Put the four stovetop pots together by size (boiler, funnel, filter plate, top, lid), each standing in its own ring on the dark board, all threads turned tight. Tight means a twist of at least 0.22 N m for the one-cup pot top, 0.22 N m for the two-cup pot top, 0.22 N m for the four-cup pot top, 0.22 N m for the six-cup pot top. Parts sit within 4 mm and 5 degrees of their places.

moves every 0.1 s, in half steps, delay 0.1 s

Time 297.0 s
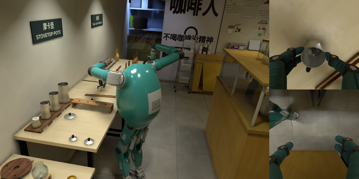C523 R554655784500600500511500599100t500440645i512558646m488558647e614608740 L424705755500600500556500417046t500532645i512469646m488469647e414641681

L496472490
L487462462500496500500
L474462433500488500500
L466464413500476500500
L463468405500462500500
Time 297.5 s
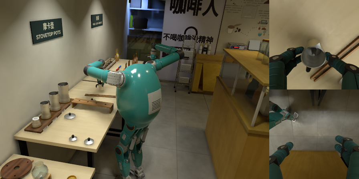C523 R554655784500600500511500599100t500440645i512558646m488558647e614608740 L418695740499600501566501425045t500532645i512469646m488469647e403637669

L463468401500446498500
L463470401500432498500
L463470403500424500500
L463472403498418500500
L463472403500416498500
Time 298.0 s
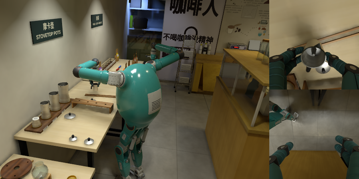C523 R554655784500600500511500599100t500440645i512558646m488558647e614608740 L408687713499600500598501482045t500532645i512469646m488469647e389633644

L463472403500416498500
L461470403500416500500
L461470403498416500500
L459472403498416500500
L457474405500416500500
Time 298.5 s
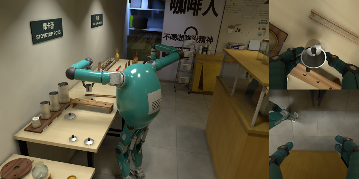C523 R554655784500600500511500599100t500440645i512558646m488558647e614608740 L399680690499600500586501550045t500532645i512469646m488469647e385627616

L457476403500416498500e517466395
L455474405500416498500
L453476405500416500500
L453480405498416500500
L451478407498416500500
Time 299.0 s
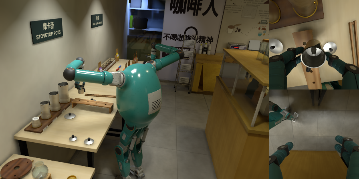C523 R554655784500600500511500599100t500440645i512558646m488558647e614607740 L386674664500600500525500597045t500532645i512469646m488469647e392619589

L449478407500416500500
L447478407500416500500
L445480407500416500500
L445482409498418500500
L445484409498418500500
